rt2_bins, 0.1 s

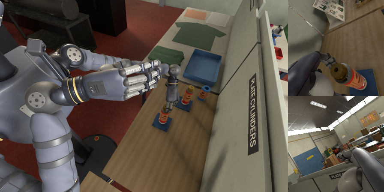R 460 114 697, 32 93 -18, 90 -23 38, 96, tips 15 -12 123, 21 106 124, 4 106 125, -13 107 122, -28 104 102. L 551 374 211, 0 -1 -100, -32 95 0, 71, tips 16 -4 125, 22 -92 125, 6 -89 125, -10 -40 66, -21 -39 60. Base. Camera 569 -141 918, -20 58 -79, 94 35 2

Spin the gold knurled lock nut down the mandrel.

0 128 128 128 128 128 128 0 128 128 128 128 128 128 128 128 128 128 128 128 128 128 128 118 129 128 128 128 128 61 128 128 128 130 128 128 128 128 128 128 128 128 128 128 128 128 128 128
